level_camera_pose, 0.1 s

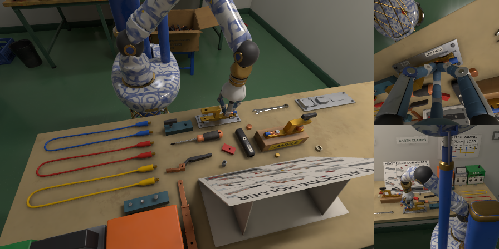R 168 539 500, -5 100 -1, 75 3 -66, 2, tips 0 -9 146, 7 4 145, -8 5 147. Base. Camera 583, 1 78 62, 100 -1 0
R542635375495600499575503434002t500500500i500500500m500500500 B500500500

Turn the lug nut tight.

R542637375492600497530500405004t500498501i502501502m500499500
